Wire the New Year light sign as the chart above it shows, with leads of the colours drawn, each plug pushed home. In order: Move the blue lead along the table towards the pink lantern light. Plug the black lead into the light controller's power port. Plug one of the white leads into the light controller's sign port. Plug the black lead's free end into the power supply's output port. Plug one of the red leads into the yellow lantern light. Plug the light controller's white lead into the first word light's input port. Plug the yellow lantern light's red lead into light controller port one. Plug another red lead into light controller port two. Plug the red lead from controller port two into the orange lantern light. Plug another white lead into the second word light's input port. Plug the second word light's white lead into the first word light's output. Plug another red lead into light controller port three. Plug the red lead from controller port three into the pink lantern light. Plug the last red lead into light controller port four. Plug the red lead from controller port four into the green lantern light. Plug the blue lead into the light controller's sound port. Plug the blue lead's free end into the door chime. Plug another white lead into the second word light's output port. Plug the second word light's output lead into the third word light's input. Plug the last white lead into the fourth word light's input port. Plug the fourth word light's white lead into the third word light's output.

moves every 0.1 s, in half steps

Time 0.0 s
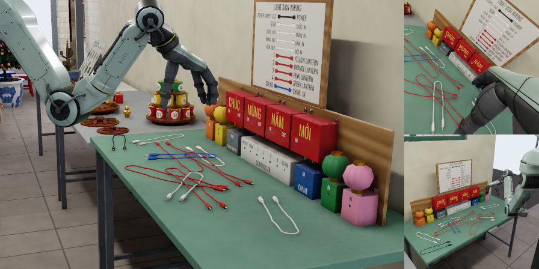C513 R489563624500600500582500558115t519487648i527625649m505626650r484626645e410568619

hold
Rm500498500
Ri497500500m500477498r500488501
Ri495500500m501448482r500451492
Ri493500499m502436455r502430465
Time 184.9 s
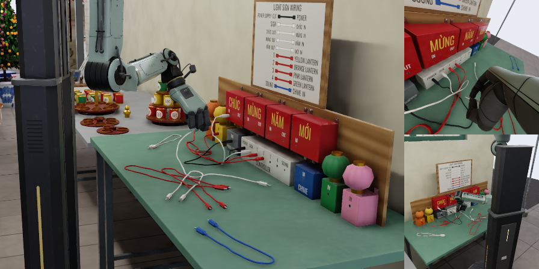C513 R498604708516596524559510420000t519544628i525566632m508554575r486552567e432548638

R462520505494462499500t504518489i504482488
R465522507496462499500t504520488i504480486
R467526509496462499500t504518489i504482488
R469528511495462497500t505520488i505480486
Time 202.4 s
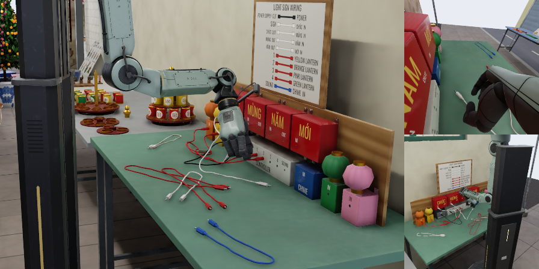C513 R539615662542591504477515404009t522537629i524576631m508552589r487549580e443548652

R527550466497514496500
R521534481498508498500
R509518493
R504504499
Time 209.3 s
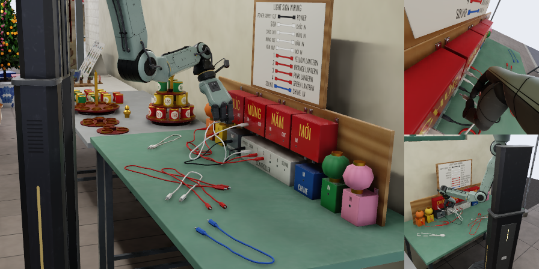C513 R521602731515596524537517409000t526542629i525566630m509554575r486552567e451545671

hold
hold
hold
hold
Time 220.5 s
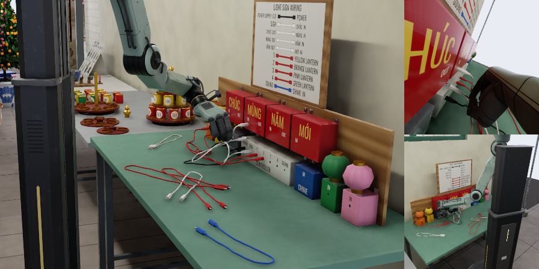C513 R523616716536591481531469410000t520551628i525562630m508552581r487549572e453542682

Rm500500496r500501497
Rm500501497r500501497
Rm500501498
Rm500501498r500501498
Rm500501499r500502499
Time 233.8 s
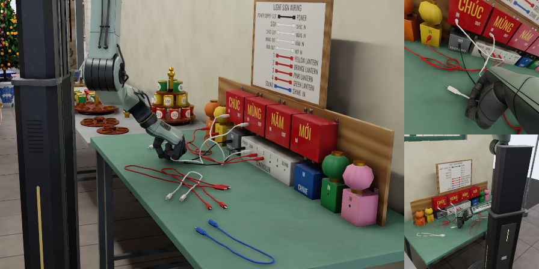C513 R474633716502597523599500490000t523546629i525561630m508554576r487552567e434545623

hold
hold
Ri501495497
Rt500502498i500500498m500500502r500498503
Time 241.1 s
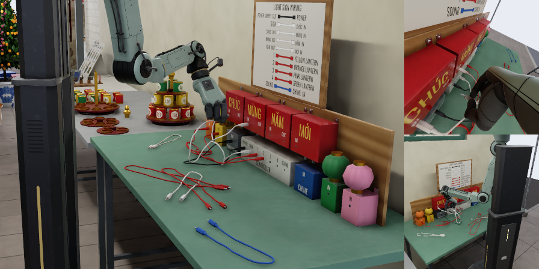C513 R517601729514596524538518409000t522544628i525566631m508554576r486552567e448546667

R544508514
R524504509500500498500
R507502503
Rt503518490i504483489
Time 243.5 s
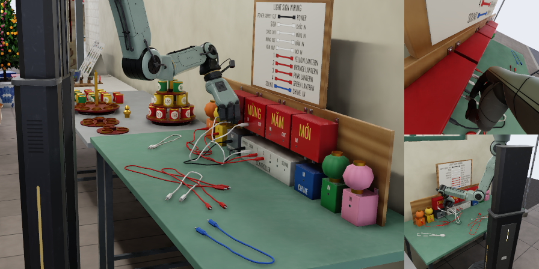C513 R526602733513596525540518410000t521543628i525565631m508554575r486552567e454544674

R489500496
R491504495t505518489i503483489
R497506496t504515492i503487492m500501499r500501499
R504504499t504510495i502491495
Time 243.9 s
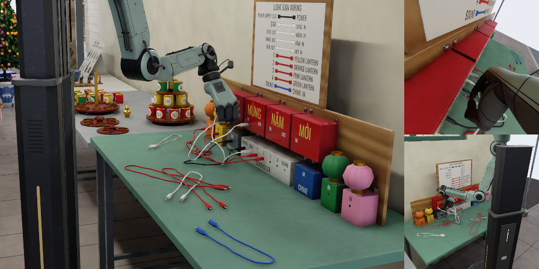C513 R525603732513596525539518410000t522543628i525565631m508555575r486552567e453544673

R506500501t503509496i501492496
R508500503m500500501
R507500503r500499501
hold
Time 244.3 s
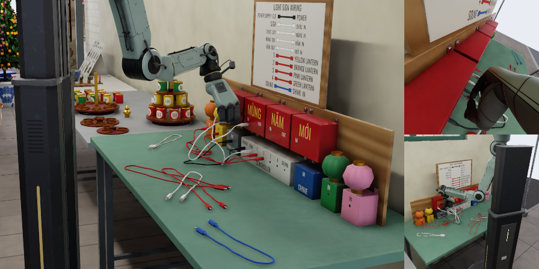C513 R526603732513596524539518410000t523543628i525565631m508555575r486552567e454544674

R504498501t503510495i502491495
Ri502492495
Rt503511494i502490494
Rt503513493i502488493m500499500
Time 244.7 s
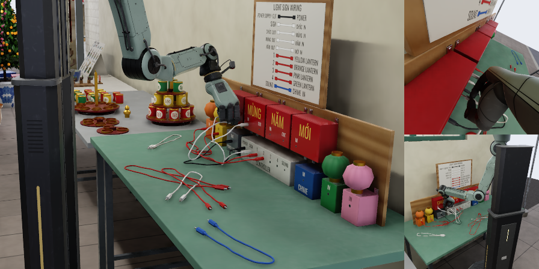C513 R526603732513596524539518410000t523543628i525565631m508555575r486552567e454544674

Rt503517491i503485491
R505496503t504519489i504484489
R507494503t504520488i504482488
R509494505i504482487
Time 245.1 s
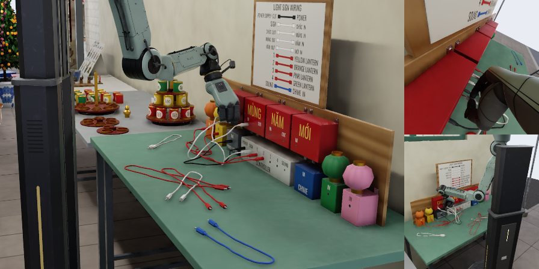C513 R526602732513596524539518410000t522543628i525566631m508554575r486552567e454544674

R511494506
R513496508
R517496508
R520496509
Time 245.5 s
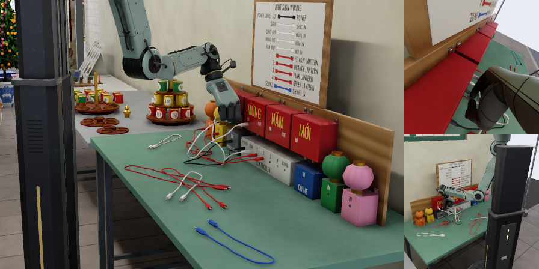C513 R527602732513596524539517410000t520544628i525566631m508554575r486552567e455543675

R520496511
R522494511t505519489i504481486
R522494513
R522498515
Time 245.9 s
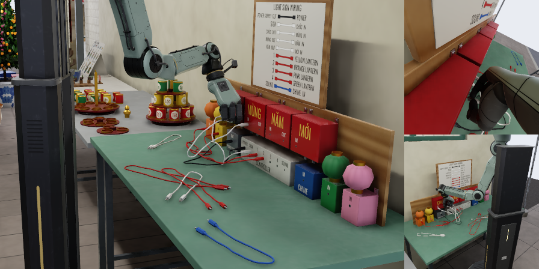C513 R528602733512596524539517410000t518544627i525566631m508554575r486552567e455543676

R522500515
R520496513
R518490512
R516492510
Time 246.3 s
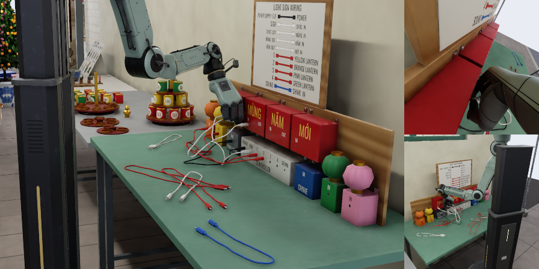C513 R529602733513596524539517410000t517545627i525567632m508554575r486552567e456543676

R514498510
hold
hold
hold
hold
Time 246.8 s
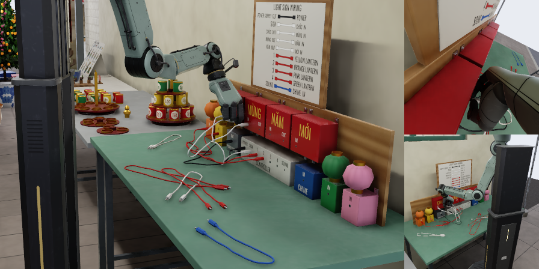C513 R529602733513596524539517410000t517545627i525567632m508554575r486552567e456543676

R507498507
R501500504
R494502501
R492500497
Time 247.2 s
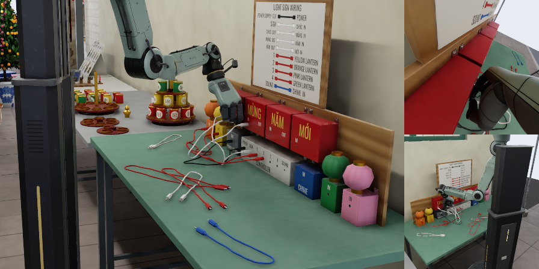C513 R529602733513596525539518410000t520544627i525566632m508554575r486552567e455543675

R493500497
R496500499t504515492i503483488
Rt503511495i502487492m500501499r500501499
Rt503507497i502490494
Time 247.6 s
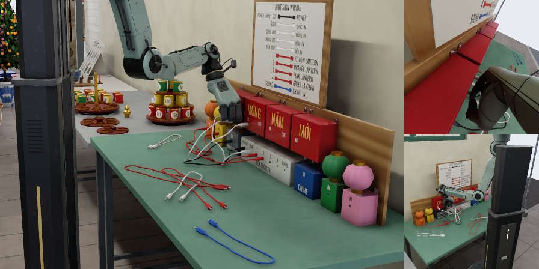C513 R528602733513596525539518410000t520544627i525566632m508554575r486552567e455543675

Ri502490494
Rm500500501
R498500498
R493500497
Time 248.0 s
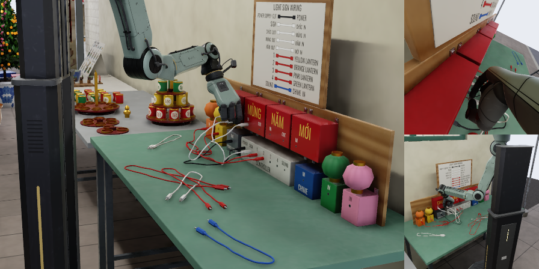C513 R528602733513596525539518410000t521544628i526566632m508555575r486553566e455543675

R489500496t501508496r500499501
R485500494
R481500493
R478500491
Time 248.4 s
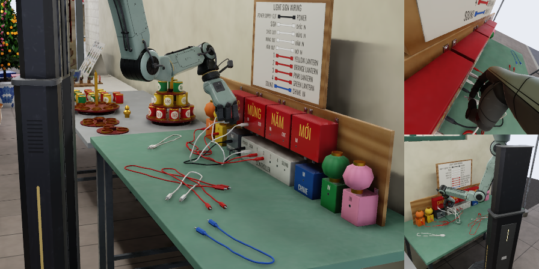C513 R524602732513596525539518410000t521544628i526566632m508555575r486552567e453544673

R478500489
R487500494
R496498499
hold
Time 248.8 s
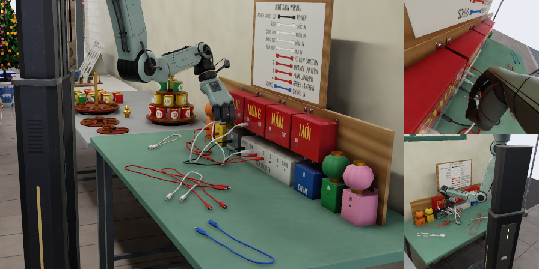C513 R522602730513596525539518410000t521544628i526566632m508555575r486552567e451545671

hold
hold
R508500503
R519500507500502500500
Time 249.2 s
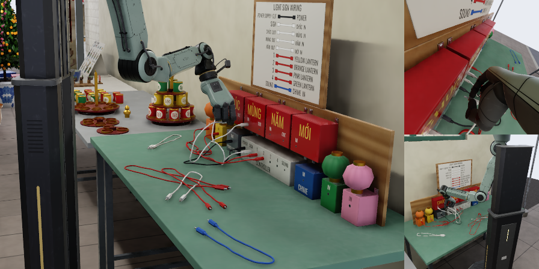C513 R523602731513596524539518410000t521544628i526566632m508555575r486552567e451545671

R522500511
R520500509500502498500
R515498508500502498500
R513498506
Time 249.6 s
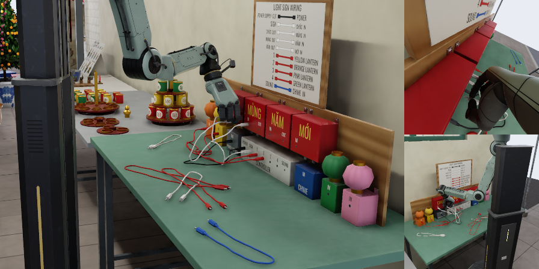C513 R527602733514596524538517409000t521544628i526566632m508555575r486552567e454544674

R511498504500502500500
R508500503
R508500503t500508496
R506500501
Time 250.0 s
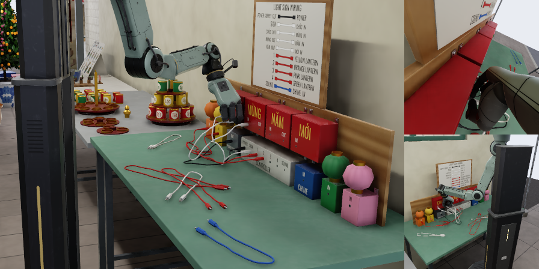C513 R529602734514596524537517409000t520544628i526566632m508555575r486552567e456543676

hold
hold
hold
hold
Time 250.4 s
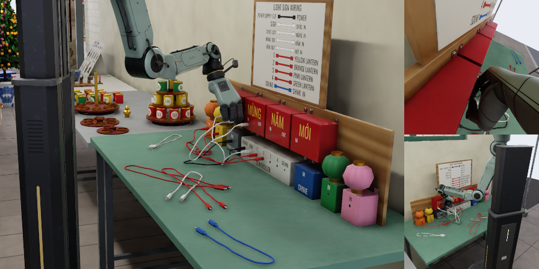C513 R529602734514596524537517409000t520544628i526566631m508555575r486552567e456543676

hold
R502500502
R505500503
R507498503
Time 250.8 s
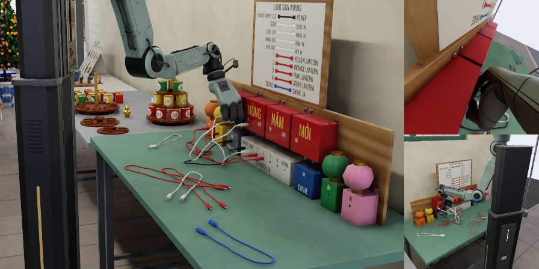C513 R529602734514596524537517409000t519544628i526566631m508555575r486552567e456543676

R507498505t501509495
R507500505t501511494i501488493
R507500505t502513493i502486492
Rt503515492i503484490
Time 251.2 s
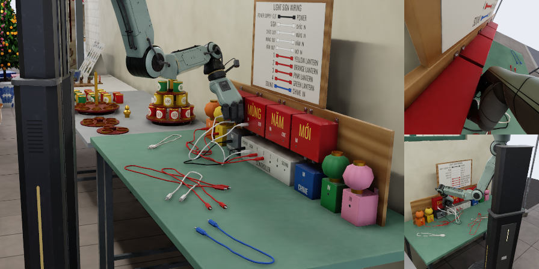C513 R530602734514596524537517409000t518544627i524566632m508555575r486552567e457542677

Rt504517490i504482487
Rt504519489i504480486
hold
Rt504518489i504480486
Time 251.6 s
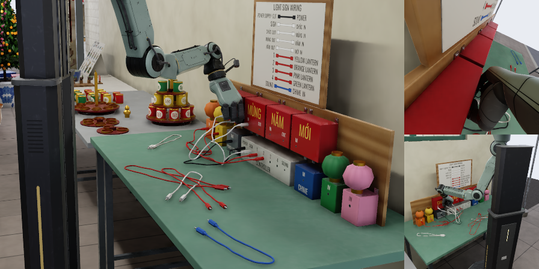C513 R530602734514596524537517409000t518545627i525566632m508555575r486552567e457542677

hold
hold
hold
R500500502t502509495i502489493
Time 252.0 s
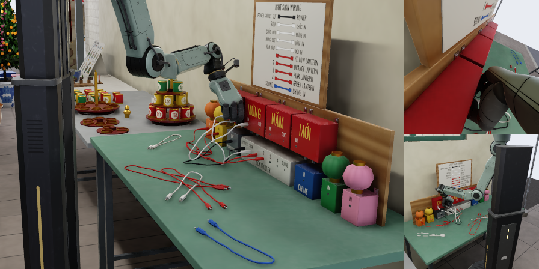C513 R530602734514596524537517409000t517545627i525567632m508555575r486552567e457542677

Rt501500500i500499500
R500500500t500499500i500501500
Rt500499500
Rt500499500i500501500
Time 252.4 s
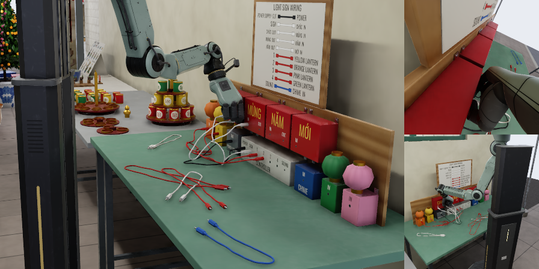C513 R530601734514596524537517409000t518543627i525568632m508555575r486552567e456542677

Rt500498500i500501500
Rt500496500i500504500
R498500500
R492500497t501498500i500504499m500499503r500499502
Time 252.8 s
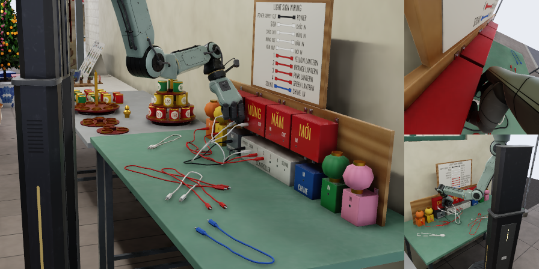C513 R530602734514596524537517409004t517540627i525572632m508555576r486551567e456542677

R485500494t503500501m500499507r500499506
R483502492t503501501m500500507r500499507
R485500492t503501501m500500507r500499507
R491500493t502500501i499499500m500499506r500499506
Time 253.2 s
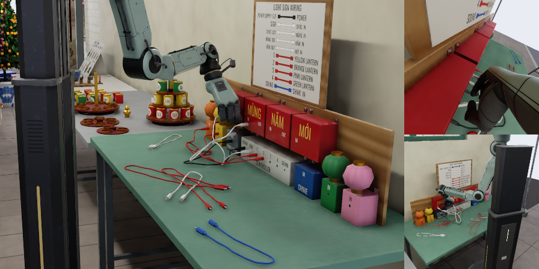C513 R526602733514596524537517409004t521541628i524573631m508554584r487550575e454544675

Rm500499505r500498505
R500500500r500499503
Rm500500502
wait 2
R500500500m500500501
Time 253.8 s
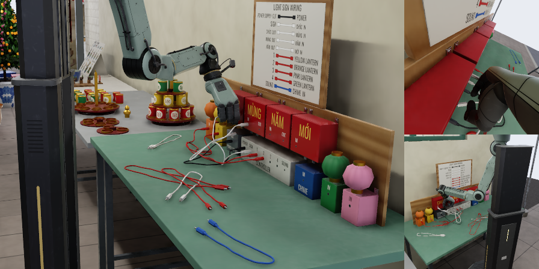C513 R526602733514596524537517409003t522540629i524573631m508553589r487548579e454544675

R496502501499498496500t501497500i500503499
R492502499499492492500t501496500i500504499
R488502498496486488500t500497500
R484504498493480483500
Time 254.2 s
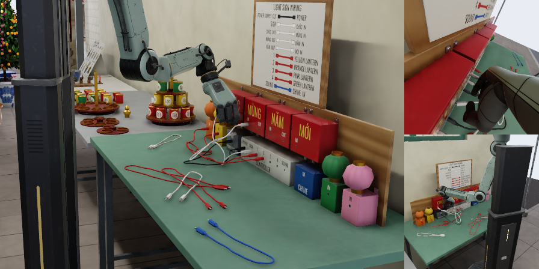C513 R525602733518596524543514411008t522537629i524576630m508553590r487548579e451545672

R483506496493478479500
R483504496495478479500
R485504496497480482500
R488504498500484486500
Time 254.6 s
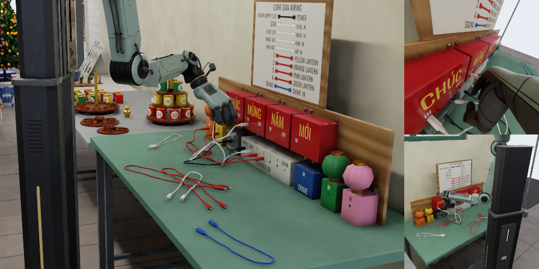C513 R522603732528593523559502419009t522537629i524576630m508553590r487548579e445547665

R492504499501490492500
hold
R500500500
hold
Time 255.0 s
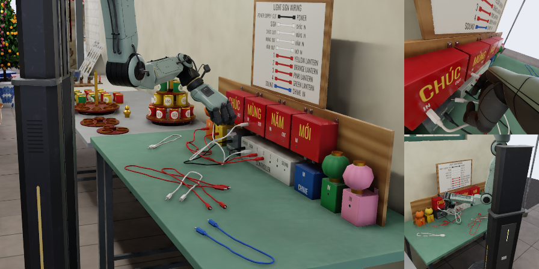C513 R521603732530592525562500422009t522537629i524576630m508553590r487548579e443547662

hold
hold
R508510501
R515520504500498500500
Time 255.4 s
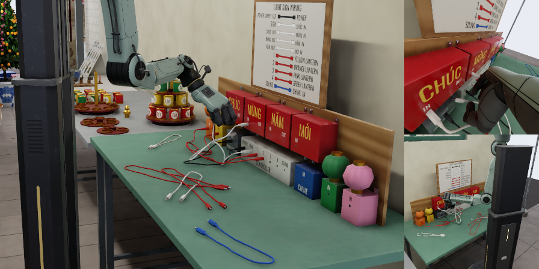C513 R522605732530592525562501422009t522537629i524576630m508553590r487548579e443547663

R519524505498496500500
R519524505
R517526506
R515524504
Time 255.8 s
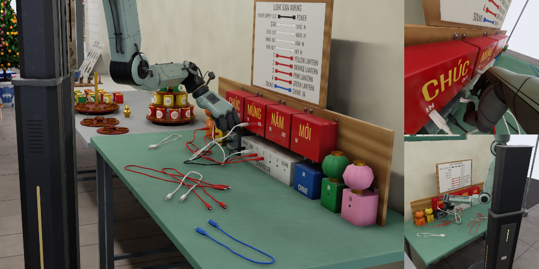C513 R526611733530592524563500423009t522537629i524576630m508553590r487548579e445547665

R512524502
R511524504
R507514503
hold
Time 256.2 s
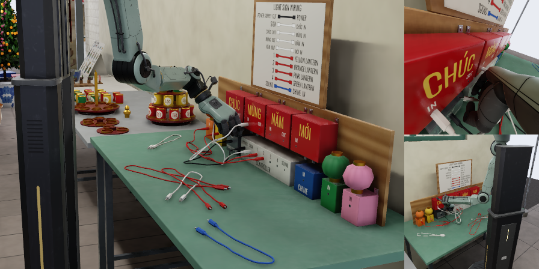C513 R528615734530592524563500423009t522537629i524576630m508553590r487548579e447546668

hold
hold
hold
hold
Rt500504500i500497500
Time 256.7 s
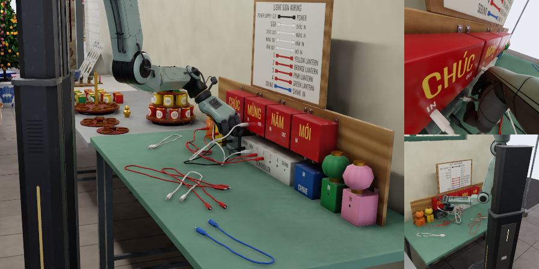C513 R528614734530592524563500423009t522537629i524576630m508553590r487548579e447546668

R500500498t500505500i500496500
Ri500496500
Ri500495500
Rt500502500i500495500
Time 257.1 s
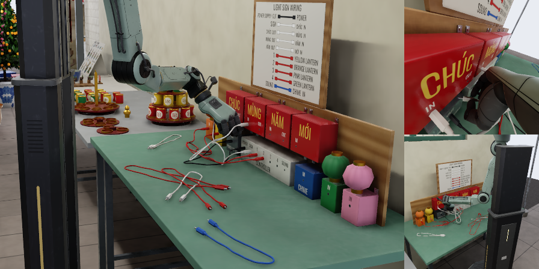C513 R528614734530592525563500423001t522542629i524571630m508553590r487548579e447546667

Ri501495500
Rt500503500i501495500
Rt500504500i501495500
Rt500503498i500497498
